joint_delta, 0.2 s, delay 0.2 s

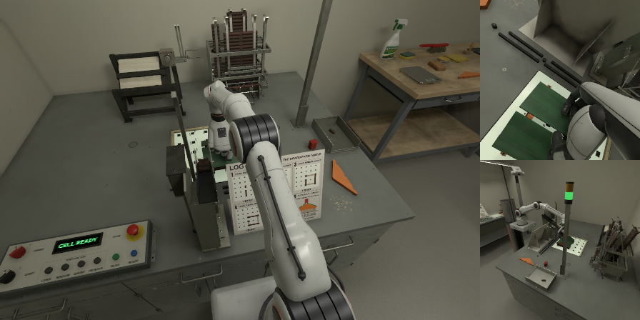R joints -5 60 51 -26 90 160, 793 46 898, 50 -2 -87, -87 3 -50, 26, tips 23 33 155, 24 99 157, 8 61 105, -14 57 93, -31 56 85. Torso joints 575. Base. Head -12 47. Camera 21 140 1641, 67 -14 -73, -21 -98 0

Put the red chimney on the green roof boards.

R500492498495512495501t500500500i500500500m500500500r500500501l500500500 B500500500 E501500
